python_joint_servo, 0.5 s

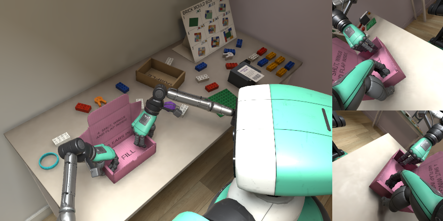R joints 57 27 -49 79 80 -83 -60, 519 -76 35, 1 -7 -100, -10 99 -7, 22, tips 14 28 124, 23 65 125, 6 65 125, -10 42 58, -22 40 52. L joints 62 37 -59 81 91 -75 -61, 519 116 31, 0 6 -100, 5 100 6, 21, tips 16 -28 124, 24 -64 125, 6 -65 125, -10 -42 58, -22 -41 54. Torso joints 243. Base. Camera 8 378 945, 46 -51 -73, -70 -71 5
right.servo_j([0.993, 0.480, -0.856, 1.384, 1.397, -1.441, -1.047])
right.gripper.move(0.022)
right.move_thumb(0.014, 0.028, 0.124)
right.move_index(0.023, 0.065, 0.125)
right.move_middle(0.006, 0.065, 0.125)
right.move_ring(-0.010, 0.042, 0.058)
right.move_little(-0.022, 0.040, 0.052)
left.servo_j([1.080, 0.649, -1.029, 1.416, 1.580, -1.315, -1.058])
left.gripper.move(0.021)
left.move_thumb(0.016, -0.028, 0.124)
left.move_index(0.024, -0.064, 0.125)
left.move_middle(0.006, -0.065, 0.125)
left.move_ring(-0.010, -0.042, 0.058)
left.move_little(-0.022, -0.041, 0.054)
torso.move(0.243)
base.move(0.000, 0.000, 0.000)

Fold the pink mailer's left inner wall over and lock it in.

right.servo_j([1.064, 0.487, -0.856, 1.453, 1.374, -1.520, -0.925])
right.gripper.move(0.029)
right.move_thumb(0.015, 0.025, 0.124)
right.move_index(0.024, 0.069, 0.125)
right.move_middle(0.006, 0.069, 0.125)
right.move_ring(-0.010, 0.040, 0.066)
right.move_little(-0.021, 0.039, 0.059)
left.servo_j([1.160, 0.656, -1.025, 1.478, 1.555, -1.404, -0.938])
left.gripper.move(0.029)
left.move_thumb(0.016, -0.025, 0.124)
left.move_index(0.024, -0.069, 0.125)
left.move_middle(0.006, -0.068, 0.125)
left.move_ring(-0.010, -0.040, 0.068)
left.move_little(-0.021, -0.039, 0.059)
